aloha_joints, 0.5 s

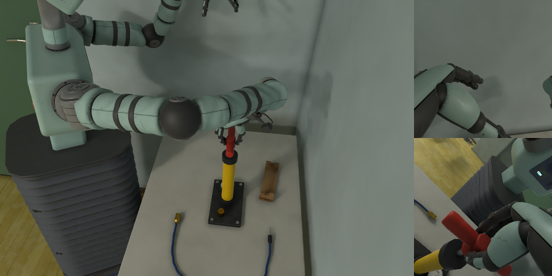R joints 100 75 -102 82 -85 123 7, 435 -336 1047, 1 1 -100, -88 48 -1, 25, tips 12 18 104, 18 54 105, 2 57 105. L joints 76 13 1 95 91 -109 88, 522 -24 1300, -13 -80 -59, -94 28 -18, 81, tips 13 10 103, 18 -89 104, 3 -90 105. Torso joints 271. Base. Camera 96 -1040 1799, 26 68 -69, 94 -35 0
[1.320, 0.233, 0.015, 1.653, 1.593, -1.903, 1.533, 1.00, 0.013, 0.010, 0.103, 0.018, -0.089, 0.104, 0.003, -0.090, 0.105, 1.749, 1.306, -1.773, 1.435, -1.477, 2.144, 0.130, 0.31, 0.012, 0.018, 0.104, 0.018, 0.054, 0.105, 0.002, 0.057, 0.105, 0.271, 0.000, 0.000, 0.000]

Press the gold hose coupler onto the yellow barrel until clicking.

[1.320, 0.232, 0.015, 1.651, 1.592, -1.902, 1.531, 1.00, 0.013, 0.010, 0.103, 0.018, -0.089, 0.104, 0.003, -0.090, 0.105, 1.842, 1.324, -1.767, 1.411, -1.497, 2.271, 0.126, 0.53, 0.013, 0.012, 0.104, 0.018, 0.067, 0.105, 0.003, 0.067, 0.105, 0.271, 0.000, 0.000, 0.000]
